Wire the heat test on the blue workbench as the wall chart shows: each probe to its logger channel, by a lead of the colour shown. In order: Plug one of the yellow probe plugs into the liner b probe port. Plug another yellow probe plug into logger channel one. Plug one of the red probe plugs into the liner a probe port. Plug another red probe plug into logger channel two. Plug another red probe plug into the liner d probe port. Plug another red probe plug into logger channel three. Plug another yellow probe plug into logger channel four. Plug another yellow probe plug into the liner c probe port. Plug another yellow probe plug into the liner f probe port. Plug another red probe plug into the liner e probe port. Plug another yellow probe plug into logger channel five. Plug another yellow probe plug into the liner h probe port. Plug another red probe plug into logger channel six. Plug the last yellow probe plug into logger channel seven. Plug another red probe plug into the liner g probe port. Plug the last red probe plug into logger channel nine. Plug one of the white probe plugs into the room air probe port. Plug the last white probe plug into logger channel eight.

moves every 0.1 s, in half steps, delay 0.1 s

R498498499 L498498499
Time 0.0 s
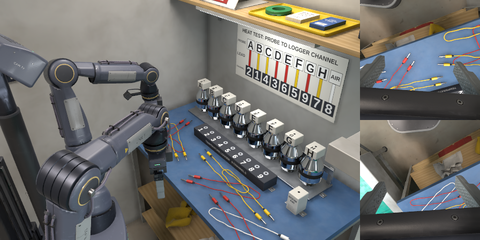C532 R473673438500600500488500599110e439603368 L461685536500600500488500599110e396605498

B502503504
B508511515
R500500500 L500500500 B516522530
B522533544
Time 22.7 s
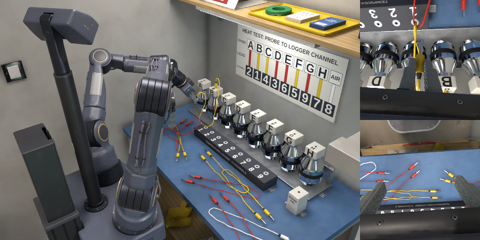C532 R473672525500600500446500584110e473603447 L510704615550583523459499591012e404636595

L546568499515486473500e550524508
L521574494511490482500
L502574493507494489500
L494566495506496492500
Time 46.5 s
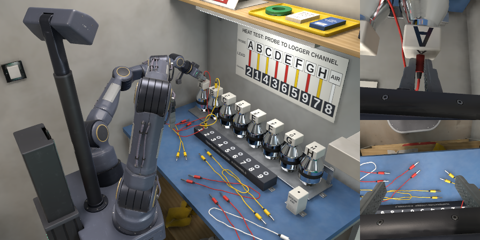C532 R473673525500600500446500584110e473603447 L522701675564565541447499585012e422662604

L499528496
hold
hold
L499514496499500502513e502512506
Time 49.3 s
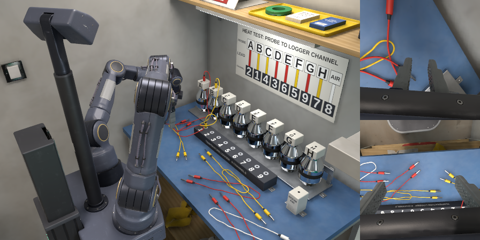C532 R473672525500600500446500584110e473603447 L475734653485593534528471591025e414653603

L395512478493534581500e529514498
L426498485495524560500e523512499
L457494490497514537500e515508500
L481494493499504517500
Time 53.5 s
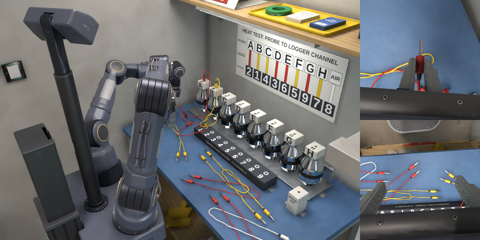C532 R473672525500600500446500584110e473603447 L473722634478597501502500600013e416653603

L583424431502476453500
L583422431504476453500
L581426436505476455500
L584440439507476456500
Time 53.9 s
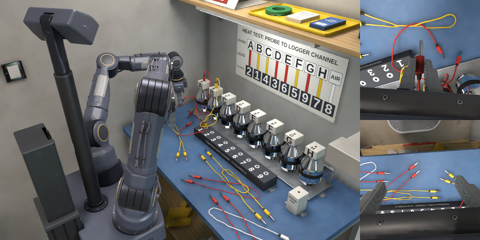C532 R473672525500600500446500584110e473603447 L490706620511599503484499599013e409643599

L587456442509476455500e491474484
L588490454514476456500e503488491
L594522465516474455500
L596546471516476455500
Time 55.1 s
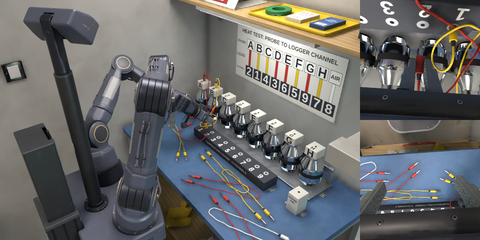C532 R473672525500600500446500584110e473603447 L528727604563567539448500585013e425645596

L498518499
L498508499
hold
hold
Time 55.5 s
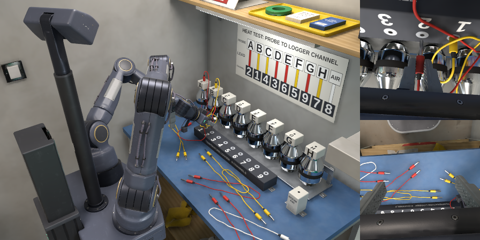C532 R473672525500600500446500584110e473603447 L527731604563567539447500585013e426649598

hold
L499500498
L499504498
L499508498
L499510498
L499510498
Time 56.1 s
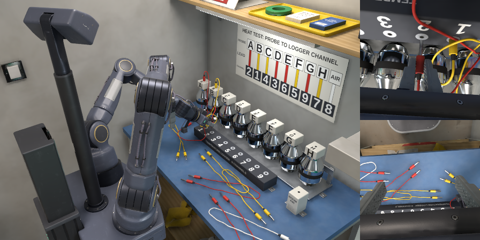C532 R473672525500600500446500584110e473603447 L527732604563567539447500585013e427650598

L499508498
L499508498
L499512498
L499512498
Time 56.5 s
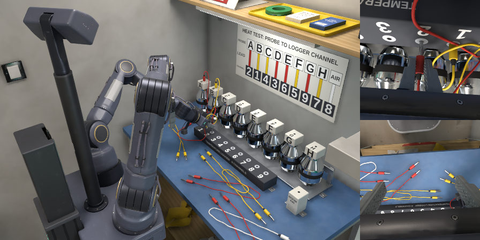C532 R473672525500600500446500584110e473603447 L527734604563567540447500585013e427652599

L499510498
L499510498
L499512498
L499516498
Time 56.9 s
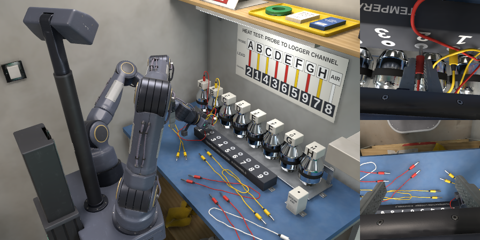C532 R473672525500600500446500584110e473603447 L527736604563566540447500585013e428653599

L499512498
L499514498
L499518498
L499522498
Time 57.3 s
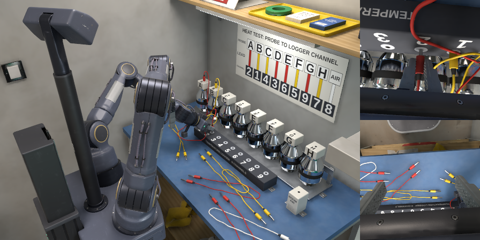C532 R473672525500600500446500584110e473603447 L527737604564566540447500585013e428655600

L499526498
L498528499
L499524498
L499522498
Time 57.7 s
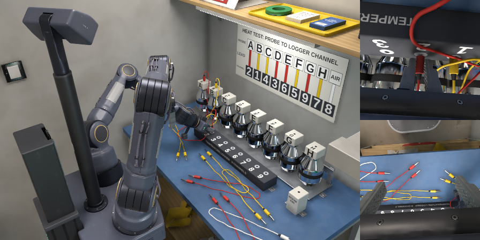C532 R473673525500600500446500584110e473603447 L527740604564565540447500585013e428657601

L499522498
L499526498
L499528498
hold
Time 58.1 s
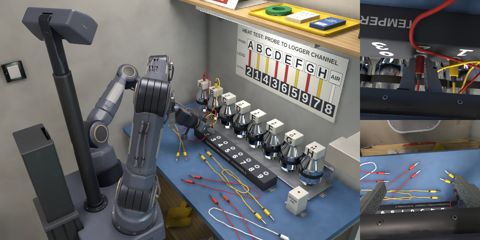C532 R473672524500600500446500584110e473603447 L527740604565565541447500585013e428659601

hold
L499514498499500502512
L498500499500500500500
L492490494
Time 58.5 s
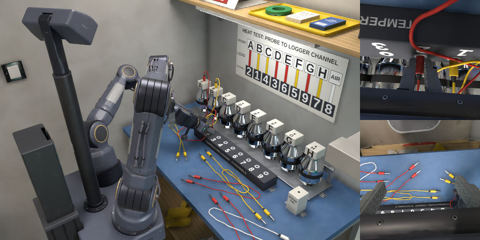C532 R473673524500600500446500584110e473603447 L527740604565564541447499585013e428659601

L481478487
L465456475
L454446472
L453452489499502504500
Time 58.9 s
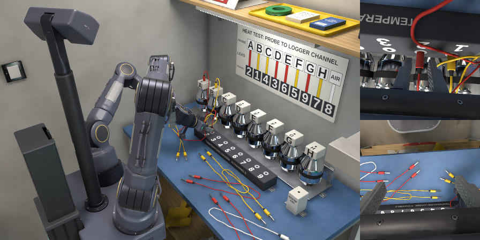C532 R474672525500600500446500584110e473603447 L524736602565564541447500585025e425654601

L458466515495504510504
L467484550490508516500
L473498577489510520503
L479504584491510517500
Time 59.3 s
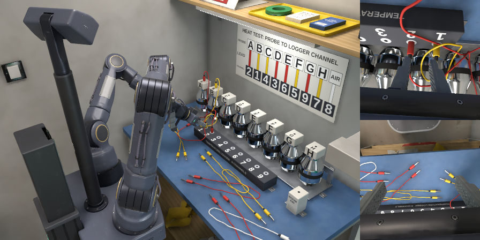C532 R473672525500600500446500584110e473603447 L515729605562570537450499586029e416642597

L487502575492510515500
L487504573492510515500e482530522
L487508573494516514500e459572550
L481512583494524514500e453596558
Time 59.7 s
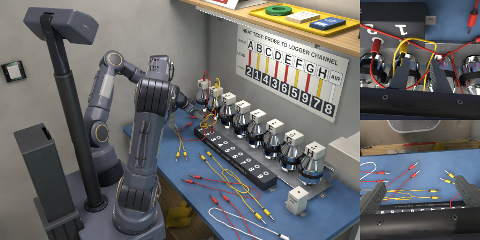C532 R474672525500600500446500584110e473603447 L512730622555579528456499590032e414641597

L482510591495530512500e466598548
L482508600497538509500e484604538
L480512604499542509500e509606529
L482520593500540508500
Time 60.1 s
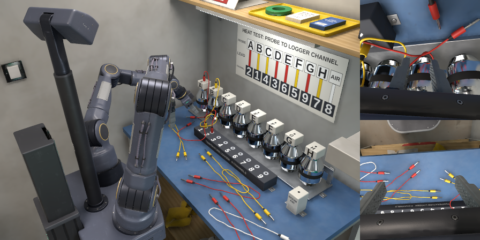C532 R473672525500600500446500584110e473603447 L508732642552585513476500597032e407662607

L486530571502534506500
L492542542502524506500
L495548518502514506500
L497540505504508505500
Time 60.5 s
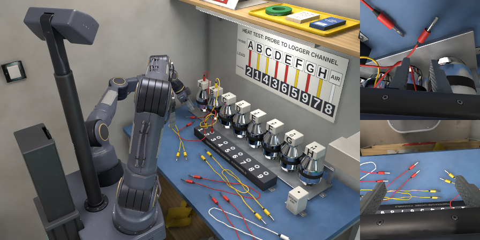C532 R473672525500600500446500584110e473603447 L505739658549587499501501600032e416678609

L500524500503504503500
L499510498
hold
hold
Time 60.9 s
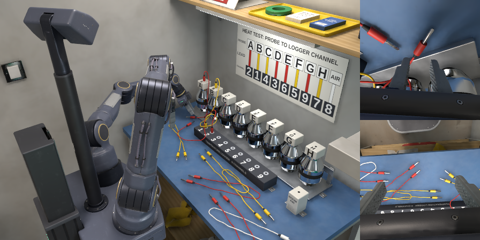C532 R473672525500600500446500584110e473603447 L505746659547588498505500600032e419682608

hold
L498504499
L497512497500500500496
L495520497
L495524497
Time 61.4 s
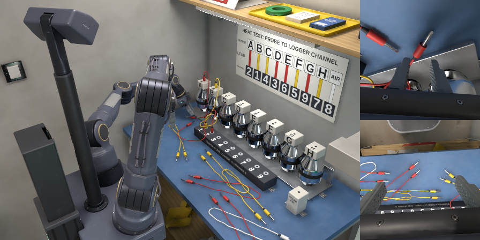C532 R473672525500600500446500584110e473603447 L504747659547588498505500600032e419683609

L497526497
L499522496
L499516496
L499510498
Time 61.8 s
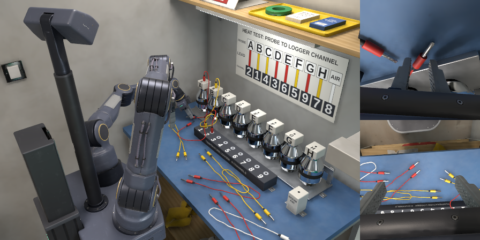C532 R473672525500600500446500584110e473603447 L504753659547588498505500600028e419686609

L499502498
hold
L499498498502500499472
L499498498
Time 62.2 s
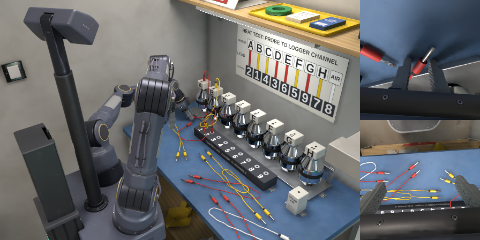C532 R473672525500600500446500584110e473603447 L504754659547588498505500600028e419687609

L499496498500500500500
L499496496
hold
hold
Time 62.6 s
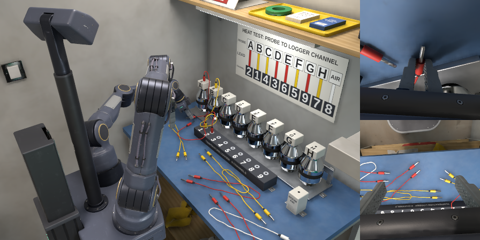C532 R473672525500600500446500584110e473603447 L504754659547588498505500600013e419687609

hold
hold
L499490498
L495482497500502500500
L479476494500508500500
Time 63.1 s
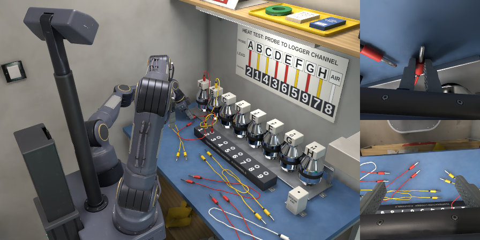C532 R473672525500600500446500584110e473603447 L504754659547588498505500600013e419686609

L460474487500516500500
L443478484500522500500e447492510
L433486481500528500500
L429498480500530500500
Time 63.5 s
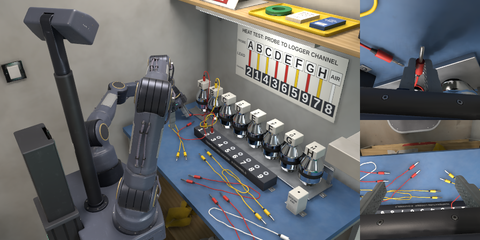C532 R473672525500600500446500584110e473603447 L496749657546588493515500599013e411683610

L428508478500530500500
L442516482500524500500
L458518486500518500500
L476518491498510501500
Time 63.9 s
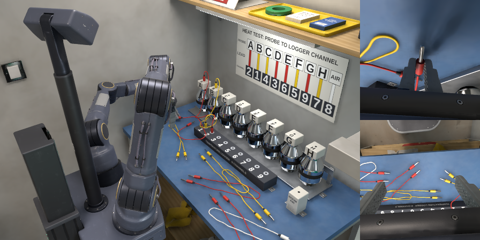C532 R473672525500600500446500584110e473604447 L482751653544588484535499594013e399683611

L491514497500504500513
L499506498500500500500
hold
hold
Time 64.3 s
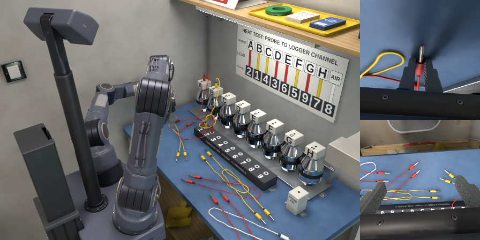C532 R473672525500600500446500584110e473604447 L479754652544588482540500592020e397685611

L499496498
L499486498
L499472498500500500505
L499456496
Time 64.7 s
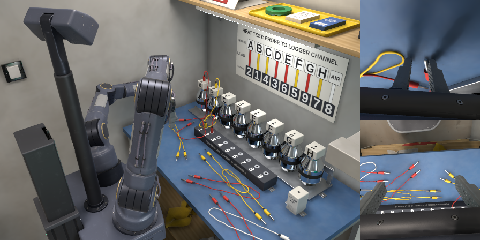C532 R473672525500600500446500584110e473604447 L479753653544588482539500592026e397685611

L499446496e496476499
L499452498e498480499
L499464498e499484498
L501480498e502496499
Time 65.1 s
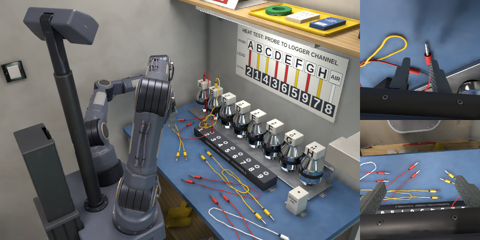C532 R473672525500600500446500584110e473603447 L479744652544588482539500592031e396680611

hold
hold
hold
L503500497504498507500
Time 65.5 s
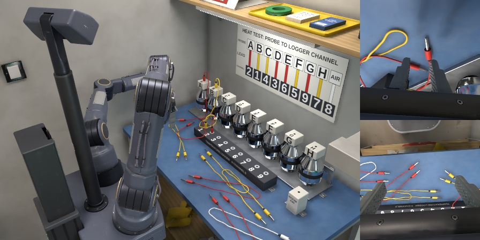C532 R473672525500600500446500584110e473603447 L479742652544588481539500592031e396679611

L508502500507494515500
L516506499511490528500
L521510500514486540500
L525510501516484545500
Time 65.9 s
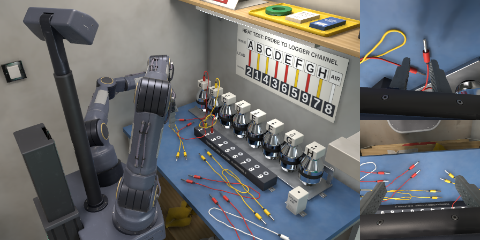C532 R473672525500600500446500584110e473603447 L481743653534593487535500594031e402676610

L526510503516482547500
L525510501515482548500
L523508499512484545500
L518504499509488535500
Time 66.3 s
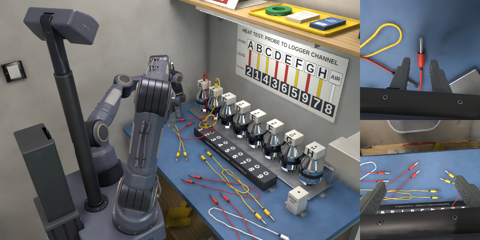C532 R473672525500600500446500584110e473603447 L486745654502600499523500597031e424674606

L510502497505492524500
L503500497503496511500
hold
hold
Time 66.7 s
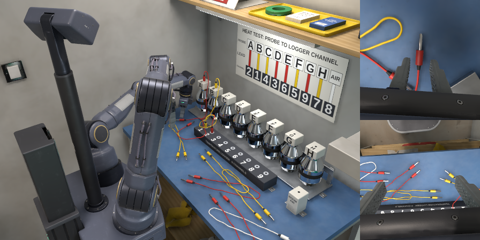C532 R473672525500600500446500584110e473603447 L489746654483599503517500599031e441680599

hold
L499510498499500490497
L499520496497500482494
L495526497497500482500
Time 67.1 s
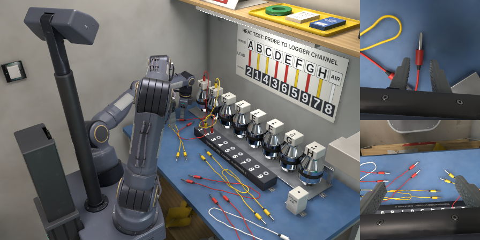C532 R474672525500600500446500584110e473603447 L489748654487599503517500599031e440679600

L499528496497500484500
L499526496
L501516496
L501508496
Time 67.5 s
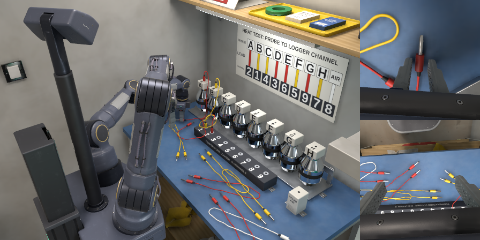C532 R473672525500600500446500584110e473603447 L489754653496600501517500599025e432679604

hold
hold
L499496498500500500475
hold
hold
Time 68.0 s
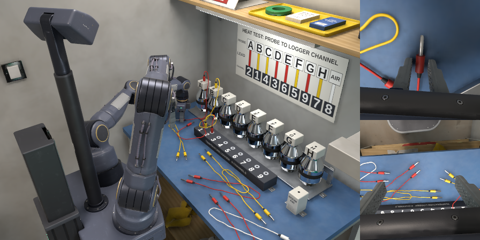C532 R473672525500600500446500584110e473603447 L489755654496600501517500599025e432680604

hold
hold
hold
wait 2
L499486498499498496500
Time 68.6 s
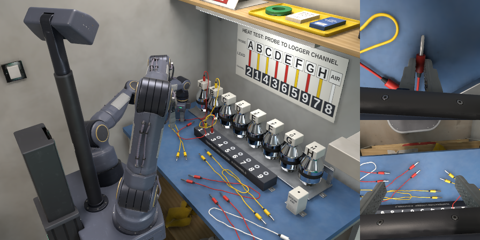C532 R473672525500600500446500584110e473603447 L489755654496600501517500599013e432680604

L499470498500494492500
L499448496500490485500
L501432491499486482500e450464515
L514420477498480480500e450454509
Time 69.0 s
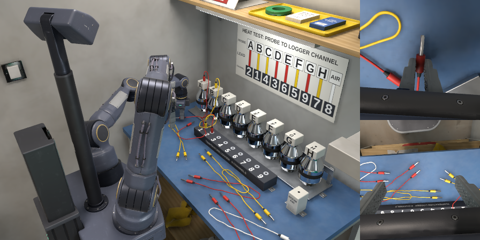C532 R473672525500600500446500584110e473603447 L489749653501600501513499599013e428676605

L526420463499474482500e463448501
L541420442499468484500
L549424427500464485500
L553424421500462487500
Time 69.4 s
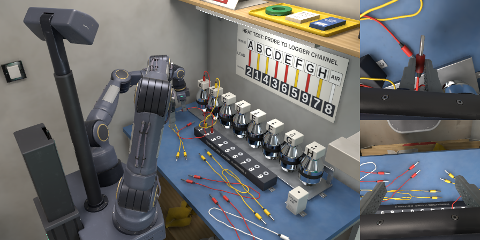C532 R473672525500600500446500584110e473603447 L495733646515599502494499600013e419664606

L555424419501462489500
L553428421503464489500e511448476
L553428421503464489500
L551426422503462491500
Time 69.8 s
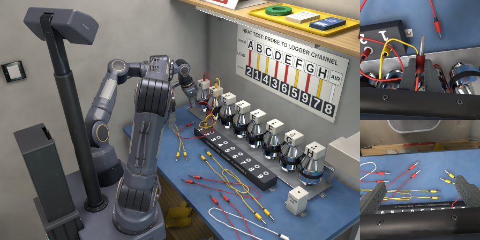C532 R473672525500600500446500584110e473603447 L506717630522597508466499594013e419651601

L553424421505462490500
L553430427509466487500
L554438437513470481500e526462463
L553450455520478475500e516468470
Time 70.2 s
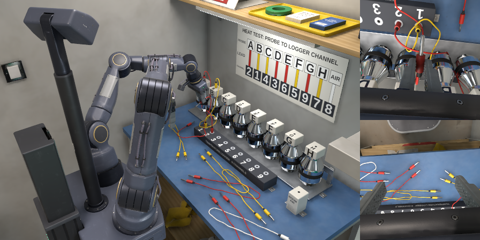C532 R473672525500600500446500584110e473603447 L518702614526595519442500582013e425639592

L553460469526486467500e508470472
L554468479533490463500e506472473
L552472486535494462500
L554472486536496460500
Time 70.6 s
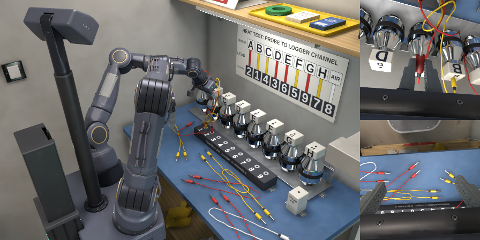C532 R473672525500600500446500584110e473603447 L529693607542582540432499574013e427633586

L552474486536496462500
L552474486536496462500
L554474486536494462500e548516485
L552474486536494462500
